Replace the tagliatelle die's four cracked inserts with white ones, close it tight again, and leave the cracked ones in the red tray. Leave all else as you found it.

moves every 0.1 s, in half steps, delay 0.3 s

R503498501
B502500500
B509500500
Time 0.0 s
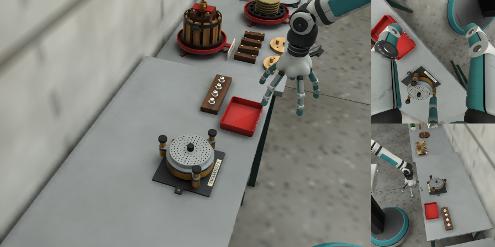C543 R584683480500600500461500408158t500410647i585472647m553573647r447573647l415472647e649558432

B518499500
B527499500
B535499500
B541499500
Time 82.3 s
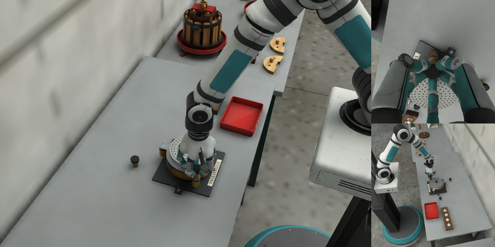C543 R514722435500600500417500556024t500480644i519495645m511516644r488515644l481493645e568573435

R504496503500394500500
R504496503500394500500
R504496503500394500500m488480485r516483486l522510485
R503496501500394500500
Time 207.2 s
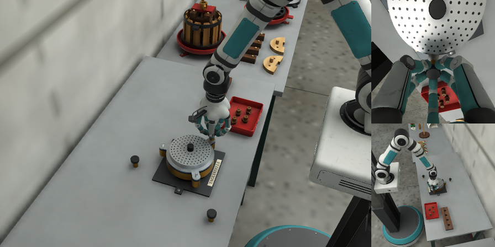C543 R528722475501600500536500593024t500481646i518494645m512516645r488516645l481494645e575571456

R503502501500606500500t500518489i477507486m486482486r514478483l522507486
R503502501500606500500t500508496i489503495m493491495r507489494l510503495
R503502501500606500500t500499500i499500500m500499500r500499500l500500501
R504502500500580500500i500499500m500501500r500501500l499500500
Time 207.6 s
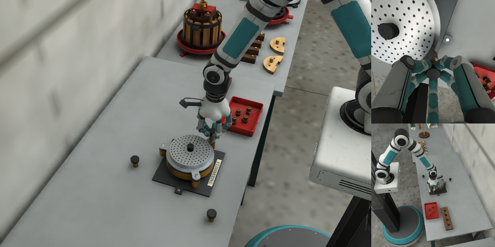C543 R528722475500600500592500539024t500481646i518494645m512516645r488516645l481494645e575571456

R504502500500538500500t500499500i501500500
Rm500501499r500500499l500500499
Rt500499499i501500499m501501499r499501499l499499499
Rt500494500i505498500m503505500r496504500l495498500
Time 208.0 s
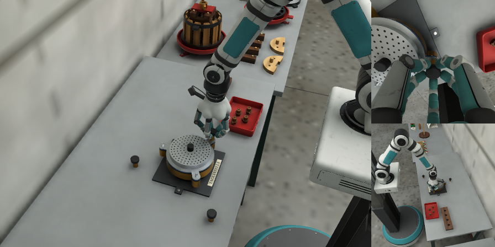C543 R528722475500600500599500484028t500479646i520493646m513518646r488518646l479494646e575571456

R503500501500496500500t500490500i509497500m506508501r493507501l490496501
R503498501500464500500m504506501r495506501l492497501
R503498501500422500500t500496501m502503501l496498501
R503498501501400502500i502500501
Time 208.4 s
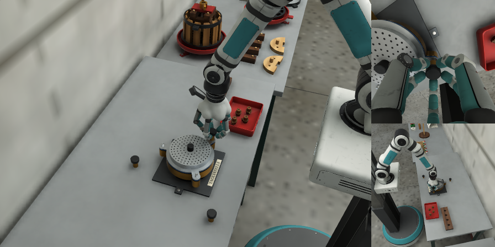C543 R528722475500600500599500485038t500473646i524492646m516522645r484522646l475492645e575571457

R503498501500394500500
R503498501500394500500
R501498502500394500500
R503498501500394500500
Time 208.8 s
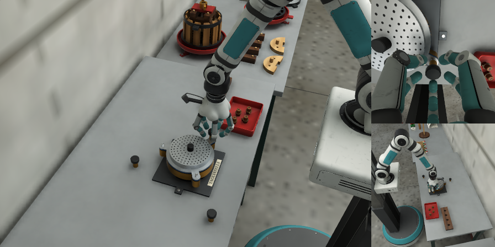C543 R528722475501600500587499549046t500469647i530490647m518525646r482525646l471490646e575571456

R503498501498392501500
R503498501498392501500
R503498501500394500500
R503498501500394500500
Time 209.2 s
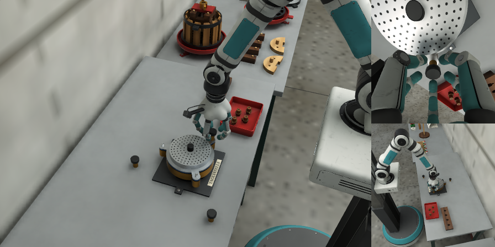C543 R528722475500600500526500597046t500469647i530491647m518525646r482525646l471490646e575571456

R502498499500394500500
R501498502500394500500
R503498501500394500500
R503498501500394500500
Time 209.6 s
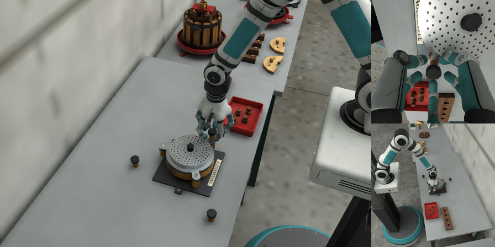C543 R528722475500600500449500586046t500469647i529491647m518525646r482525646l471490646e575571456

R503498501500394500500
R503498501500394500500
R503498501500394500500
R503498501500394500500
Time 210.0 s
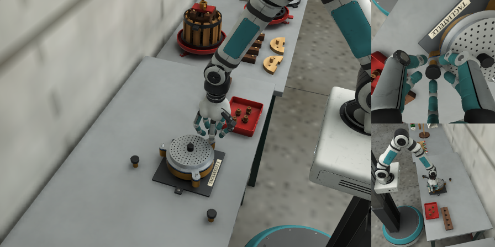C543 R528722475500600500403500525046t500469647i529491647m518525646r482525646l471490646e575571456

R503498501500392500500
R503498501500392500500
R503498501500394500500
R503498501500394500500
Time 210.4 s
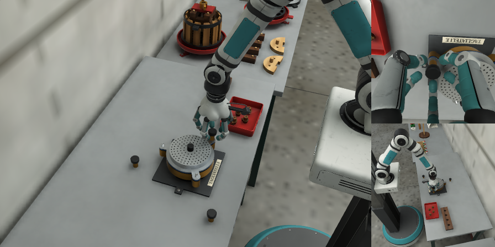C543 R528722475500600500414500448046t500469647i529491647m518525646r482525646l471490646e575571456

R501498502500394500500
R501498502500394500500t500501500i499500500
R503498501500394500500t500504500i496501500m498497500r502497500l503501500
R504498500500394500500t500508500i493502500m496494500r504495500l506502500
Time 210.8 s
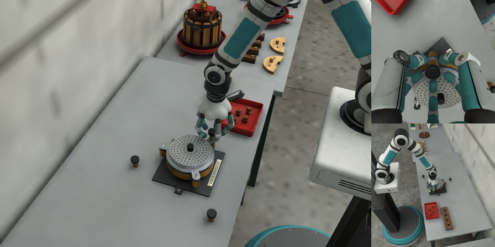C543 R528722475500600500477500403046t500469647i529491647m518525646r482525646l471490646e575571456

R503498501500394500500t500508500i490503500m494492500r506492500l509503500
R503498501500394500500i495502500m497496500r506492500l506502500
R503498501500414500500t500505500i494502500m497496500r503496500l505502500
R503498501498456501500t500503499i496501498m498497499r502497499l503501499
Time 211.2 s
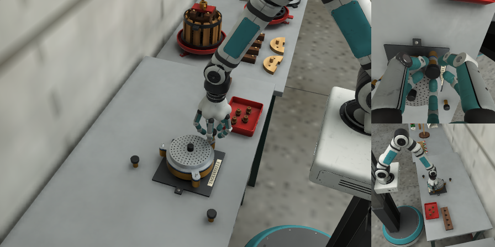C543 R528722475500600500553500415034t500476647i524492647m515520647r485521647l476492647e575571456

R503498501498508501500t500511494i485505491m491488492r508489492l513505492
R503500501500562500500t500515491i479506487m488483488r512484488l519506488
R502498499500594500500i481506488
R502496499500604500500t500514492i480507488m488484489r512484488l519505489
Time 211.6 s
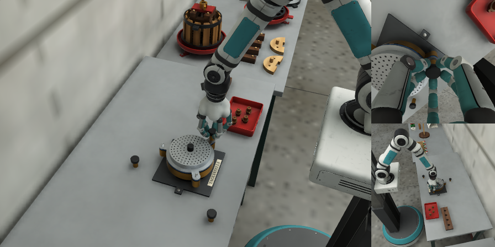C543 R528722476500600499578500437026t500479647i519494646m512517646r488517646l480494646e575571456

R503496501500606500500t500517490i477508485m485481486r514481486l522506487
R503496501500608500500t500519488i474509482m484479483r515478483l525507484
R503496501500608500500
R502496499500606500500
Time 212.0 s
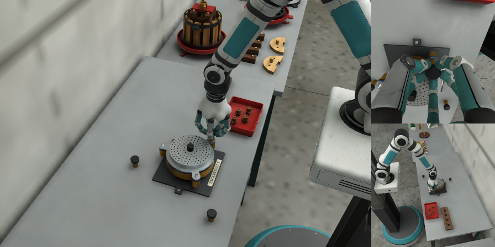C543 R528722475500600500516500401024t500480646i519494646m512516645r488516645l481494645e575571456

R502496499500606500500
R503496501500606500500
R503496501500606500500
R503496501500606500500
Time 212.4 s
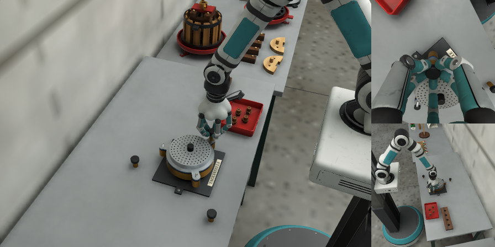C543 R528722475500600500441500419024t500480646i518494646m512516645r488516645l481494645e575571456

R503496501500606500500
R503496501500608500500
R503496501500608500500
R503496501500606500500
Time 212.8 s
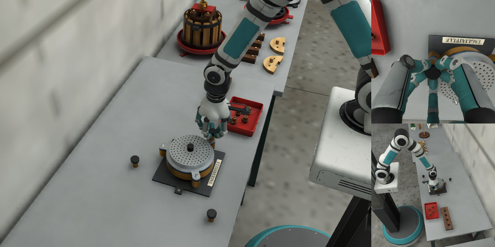C543 R528722475500600500401500485024t500481646i518494646m512516645r488516645l481494645e575571456

R503496501500606500500
R503496501500606500500
R503496501500606500500
R503496501500606500500
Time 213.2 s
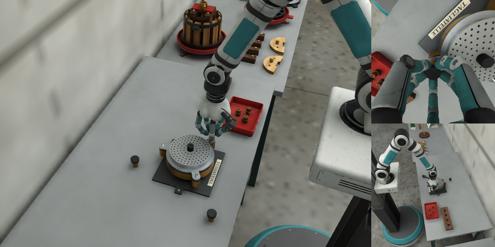C543 R528722475500600500420500560024t500481646i518494646m512516645r488516645l481494645e575571456

R503496501500608500500
R503496501500608500500
R503496501500606500500
R504496500500606500500i475509483m483479483l525506484
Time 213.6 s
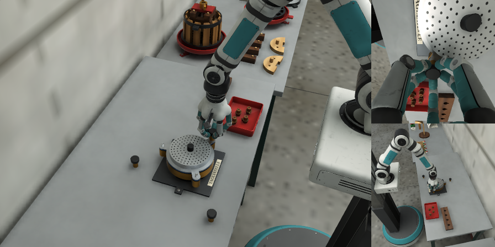C543 R528722475500600500486500599024t500481646i518494646m512516645r488516645l481494645e575571456

R504496500500606500500
R504496500500606500500
R504496500500606500500
R504496500500608500500t500514493i481506489m488485489r511484489l518504490
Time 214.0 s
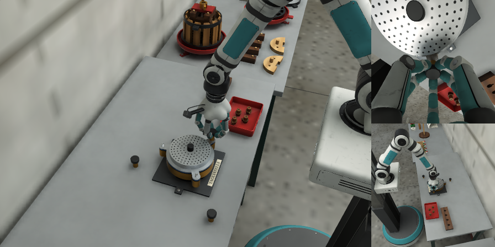C543 R528722475500600500561500579024t500481646i519494646m511516645r488516645l481494645e575571456

R504496500500608500500t500504498i494502497m496495497r504495497l506501497
R504496500500600500500t500499500i501500500m500501500r500501500l499500500
R502496499500562500500
R502498499500522500500m500501500r499501500
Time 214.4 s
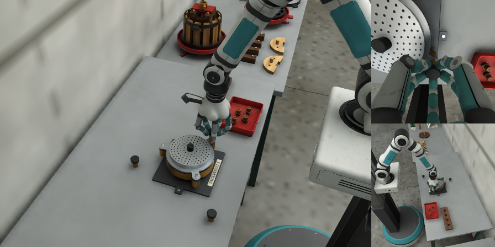C543 R528722476500600500599500512024t500480646i519494646m512516645r488516646l481494645e575571456

R503498501t500500499i500501499l500500499
Rt500497499i502500499m501502499r498502499l497499499
Rt500492500i508498500m504506500r496505500l492497500
Rt500491500i509497500m505508500r495506500l491497501
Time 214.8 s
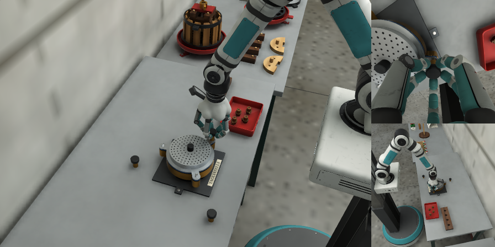C543 R528722475500600500599500485028t500478646i521493646m513518646r487518646l479494645e575571456

R503498501500498500500t500494501i507498501m504506501r496505501l494498502
R503498501500464500500i503499501m502503501
R503498501500422500500
R503498501500400500500
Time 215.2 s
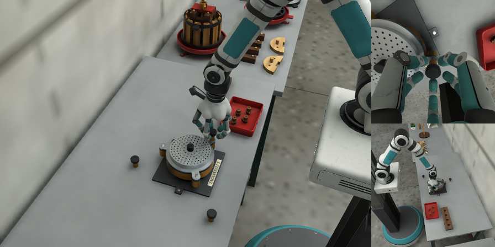C543 R528722475500600500599500485044t500469646i529491646m517524646r483523646l471491646e575571456

R503498501500394500500
R503498501498394501500
R503498501498394501500
R501498502500394500500
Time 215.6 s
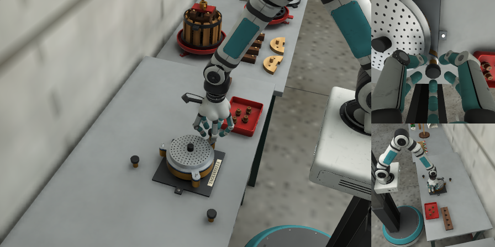C543 R528722475501600500587499550046t500469646i530491647m518525647r482524646l470491647e575571456

R501498502500394500500
R502500499500394500500
R503500501500394500500
R503498501500392500500
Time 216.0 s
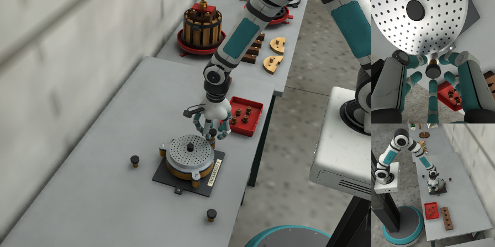C543 R528722475501600500526500597046t500469646i530491647m518525647r482524646l470491647e575571456

R503498501498392501500
R503498501498394501500
R503498501500394500500
R503498501500394500500
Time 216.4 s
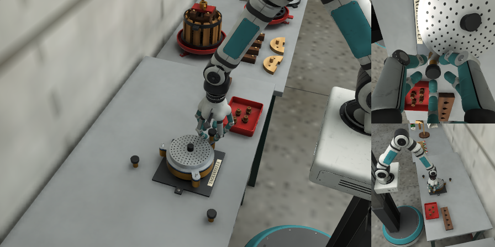C543 R528722475500600500449500586046t500469646i530491647m518525647r482524646l471491647e575571456

R503498501500394500500
R503498501500394500500
R503498501500394500500
R503498501500394500500
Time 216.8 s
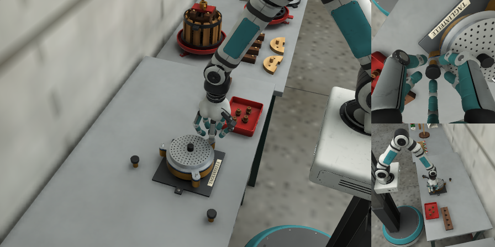C543 R528722475500600500403500525046t500469646i530491647m518525647r482524646l470491647e575571456

R503498501500394500500
R503498501500394500500
R503498501500394500500
R501498502500392500500
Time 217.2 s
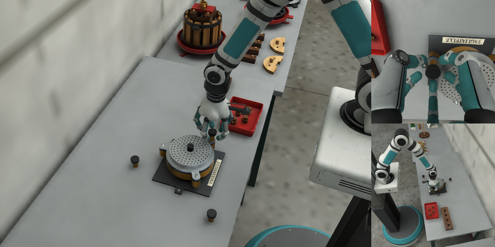C543 R528722475500600500414500449046t500469646i530491647m518525647r482524646l470491647e575571456

R501498502500392500500
R503500501498394501500i499500500
R504500500498394501500t500504500i496501500m498497500r502498500l504501500
R503498501500394500500t500507500i493502500m496494500r504495500l507502500
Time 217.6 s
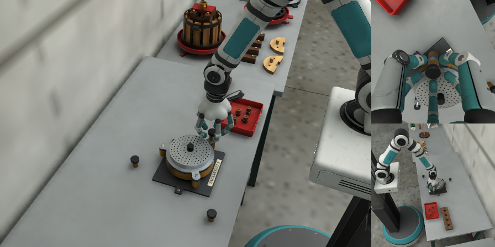C543 R528722476500600500477500403046t500469646i530491647m518525647r482524646l471491647e575571456

R503498501501394502500t500510500i490503500m494491500r506492500l510503500
R502498499500394500500t500505500i494502500m497496500r504495500l505502500
R503498501500414500500t500505500i494502500m497495500r503496500l506502500
R503498501500456500500t500503499i495502498m497496498r502497499l505501498
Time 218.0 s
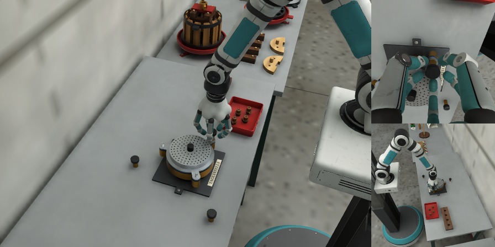C543 R528722475500600500553500415034t500475647i524492647m515521647r485521646l476492647e575571456

R503498501500508500500t500511495i484505491m491487492r508488493l515505492
R503498501500562500500t500517490i476507484m486481485r514481485l523508484
R503498501500594500500t500518489i475508483m485480484r515480484l525508483
R503496501501606502500t500518489i475508483m484480484r515479484l525508483
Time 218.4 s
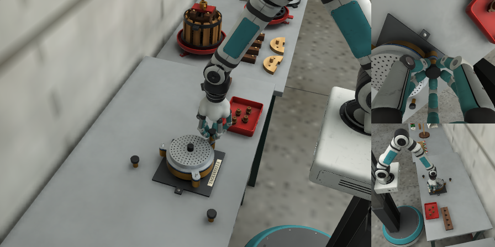C543 R528722475500600500578500438026t500479647i520494647m512517646r488517646l480494647e575571456

R503496501501606502500t500518489i473509482m484479483r515478483l526507482
R503496501500606500500
R503496501498606501500
R503496501500608500500
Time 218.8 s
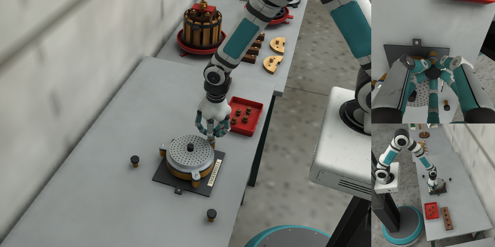C543 R528722475500600500516500401024t500480646i519494646m512516645r489516645l481495646e575571456

R503496501500608500500
R503496501500606500500
R503496501500606500500
R503496501500606500500
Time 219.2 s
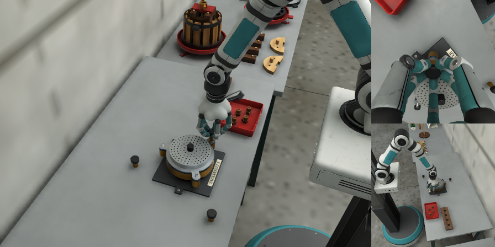C543 R528722475500600500441500420024t500480646i519494646m512516645r489516645l481494646e575571456

R503496501500606500500
R503496501500606500500
R503496501501606502500
R503496501501608502500
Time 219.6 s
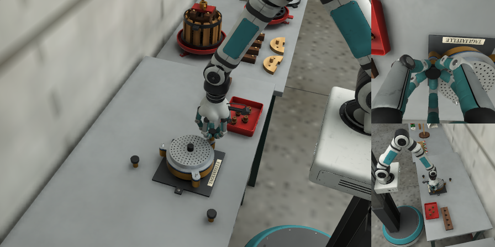C543 R528722475500600500401500485024t500480646i519494646m512516645r489516645l481494646e575571456

R503496501500608500500i474509482m483480484
R503496501500606500500
R503496501500606500500
R503496501500606500500
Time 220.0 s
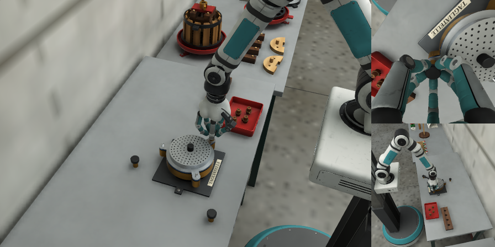C543 R528722475500600500420500560024t500480646i519494646m512516645r489516645l481494646e575571456

R503496501500606500500
R503496501500606500500
R503496501500608500500
R503496501500608500500
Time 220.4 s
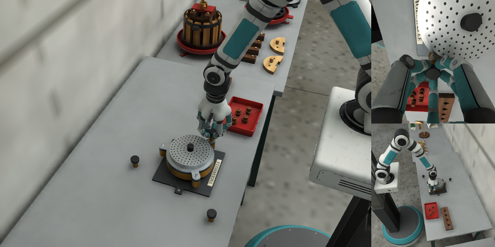C543 R528722475500600500486500599024t500480646i519494646m512516645r489516645l481494646e575571456

R503496501500606500500
R503496501500606500500
R503496501500606500500t500518489r514478483l527506483
R503496501500606500500t500513493i481507488m487485489r511484489l519504489
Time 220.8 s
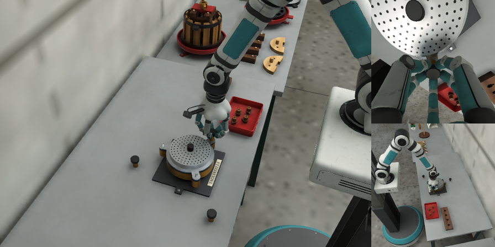C543 R528723475501600500561500579024t500480646i519494646m512516645r489516645l481494646e575571456

R503496501500606500500t500504498i494502497m496495497r503495497l506502497
R503496501500600500500t500499500i501500500m501500500r500501500l500501500
R502496499500564500500l499500500
Rm500501500
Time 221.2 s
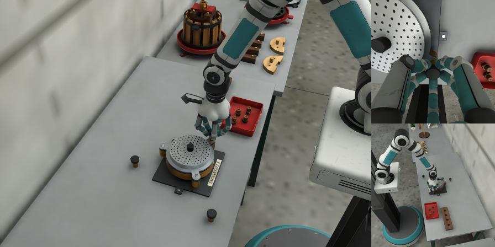C543 R528723476500600500599500513024t500480646i519494646m512516646r488517645l481494646e575571457

R503498501t500499499i500500499r499500499l500499499
Rt500497499i502499499m500503499r498502499l497499499
Rt500492500i508498500m504506500r495506500l492497500
Rt500492501i509497500m505507500r494507501l492497500
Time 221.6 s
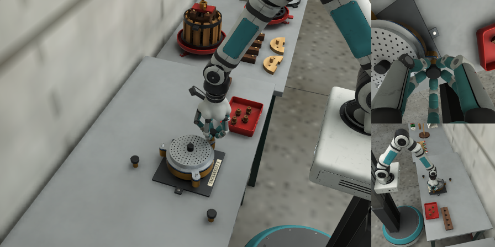C543 R528722475500600500599500485028t500478646i521493647m514518646r488519646l479494646e575571456

Ri506498501r496505501l494497501
R503498501500470500500r498502501
R503498501500426500500
R503498501501400502500
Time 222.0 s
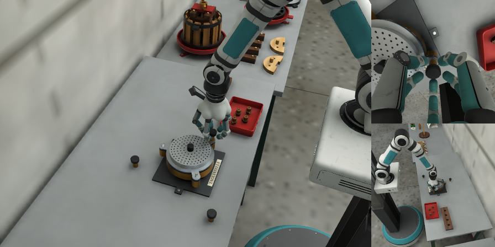C543 R528722475500600500599499485044t500470646i529491646m517524646r483524646l472491646e575571457

R503498501500394500500
R503498501500394500500
R503498501500394500500
R503498501498394501500
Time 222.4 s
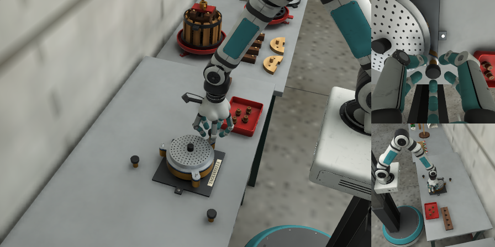C543 R528722475501600500588499548046t500469646i529490647m518525646r482525647l471490646e575571456

R503498501498394501500
R503498501500394500500
R503498501500392500500
R503498501500392500500
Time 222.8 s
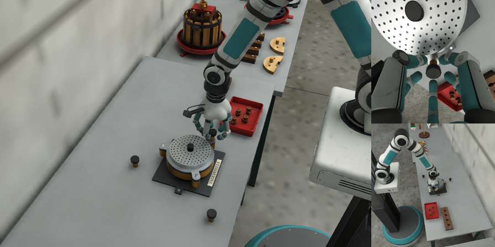C543 R528722475500600500528500596046t500469646i529490647m518525646r482525647l471490646e575571456

R503500501500394500500
R503500501500394500500
R501498502500394500500
R503498501500394500500
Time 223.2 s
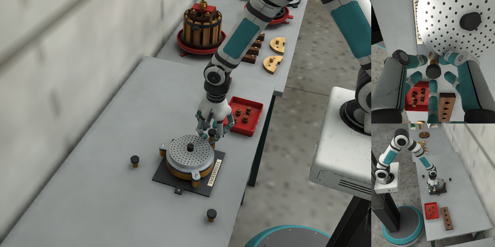C543 R528722475500600500451500587046t500469646i529490647m518525646r482525647l471490646e575571456

R503498501500394500500
R503498501500394500500
R501498502500394500500
R503498501500394500500
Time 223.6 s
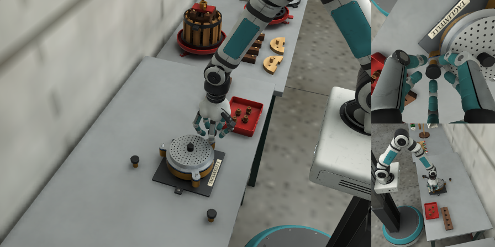C543 R528722475500600500404500527046t500469646i529490647m518525646r482525647l471490646e575571456

R503498501500394500500
R503498501500394500500
R503498501500394500500
R503498501500392500500
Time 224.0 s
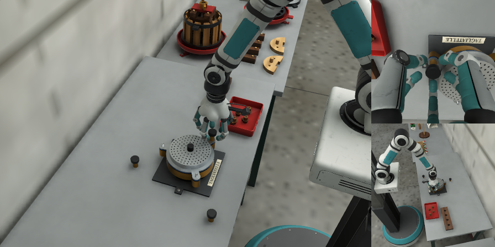C543 R528722475500600500413500450046t500469646i529490647m518525646r482525647l471490646e575571456

R502498499500392500500
R502498499500394500500
R503498501500394500500t500503500i496501500m499498501r502497500l503501500
R503498501500394500500t500506500i493502500m497495501r504494500l506502500
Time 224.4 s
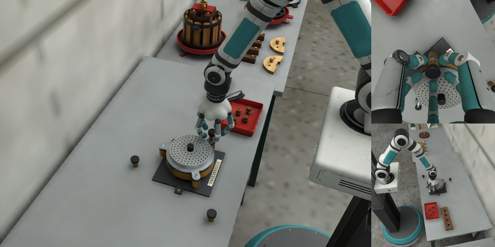C543 R528722475500600500475500403046t500469646i529490647m518525646r482525647l471490646e575571456

R503498501500394500500t500509500i490503500m495493500r506492500l509503500
R503500501500394500500t500505500i494502500m495494500r503496500l507502500
R503500501500410500500t500505500i494502500m496495500r503495500l505502500
R503498501500452500500t500502500i498501499m498498500r501498500l502501500
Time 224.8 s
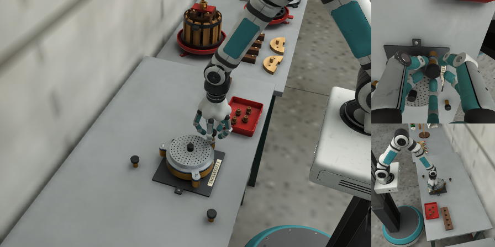C543 R528722475500600500551500414036t500475646i524492647m516522647r485520647l475492647e575571456

R503498501498502501500t500506497i489503494m495493495r506492495l509503495
R503498501498556501500t500514492i479506487m489484488r513483488l520507488
R503498501500592500500t500520488i471509480m484478482r517477481l527509481
R503496501500606500500
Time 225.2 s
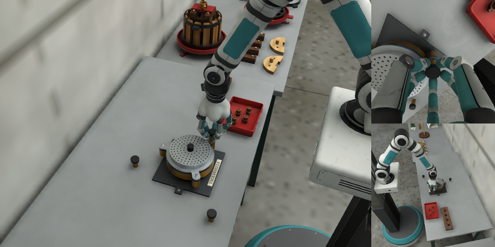C543 R528722475500600500579500438027t500478647i520494647m512517647r488517647l479493647e575571456

R503496501500606500500
R503496501500606500500m484481484l526507483
R503496501500606500500
R503496501500608500500r515477482
